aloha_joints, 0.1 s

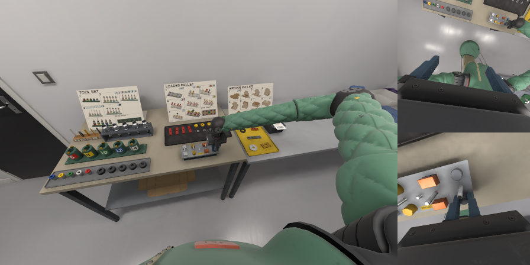R joints 83 49 -112 115 -107 68 -110, 641 -210 57, 0 0 -100, 1 -100 0, 19. L joints 161 54 -105 112 -35 113 -116, 419 262 870, 0 0 -100, 0 -100 0, 110. Torso joints 829. Base. Head -10 45. Camera 141 -14 741, 69 -12 -71, -17 -98 0
[2.810, 0.934, -1.840, 1.948, -0.603, 1.968, -2.020, 1.00, 1.451, 0.857, -1.956, 2.011, -1.870, 1.179, -1.922, 0.17, 0.829, 0.000, 0.000, 0.000, -0.175, 0.784]

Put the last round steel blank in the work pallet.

[2.809, 0.934, -1.841, 1.948, -0.603, 1.968, -2.020, 1.00, 1.449, 0.857, -1.957, 2.009, -1.870, 1.177, -1.923, 0.27, 0.829, 0.000, 0.000, 0.000, -0.175, 0.784]
